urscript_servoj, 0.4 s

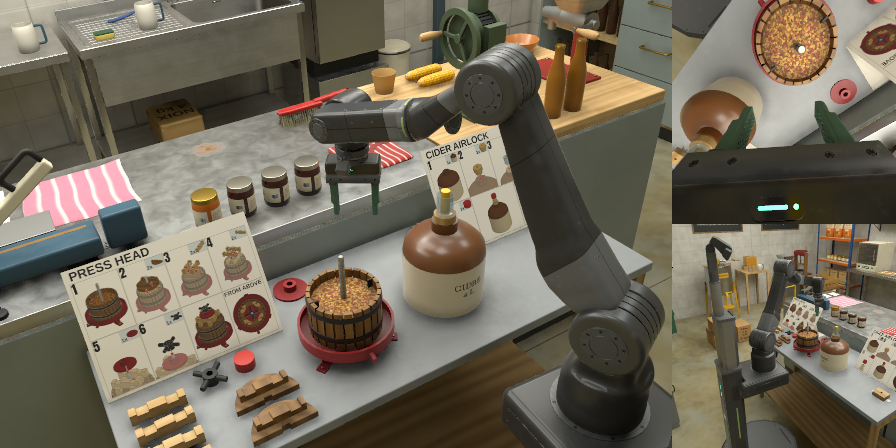R joints -27 39 66 0 75 60, 597 202 1089, 0 0 -100, 54 84 0, 72. Torso joints 510. Base. Camera -474 692 1828, 77 -32 -55, -42 -90 -7
servoj([-0.4744, 0.6865, 1.1460, -0.0026, 1.3117, 1.0440])
rq_move(89)
set_torso([0.510])
set_base([0.000, 0.000, 0.0000])

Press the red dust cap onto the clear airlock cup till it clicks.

servoj([-0.6091, 0.8063, 1.0414, -0.0007, 1.2967, 1.2361])
set_base([0.000, 0.000, 0.0001])
